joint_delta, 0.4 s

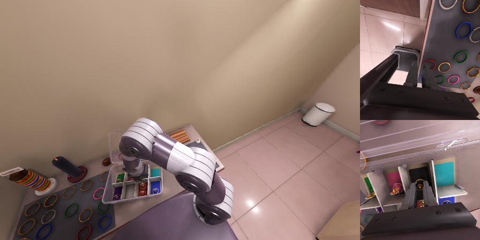R joints -41 30 26 103 -24 17 -99, 359 39 889, 13 -4 -99, -30 -95 0, 19. L joints 60 2 23 132 0 24 -150, 181 399 989, -1 -1 -100, 100 0 -1, 16. Torso joints 735. Base. Camera 15 -34 1615, 64 -32 -70, -44 -90 0

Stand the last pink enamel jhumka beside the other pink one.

R498497505499486497515511 B500500500
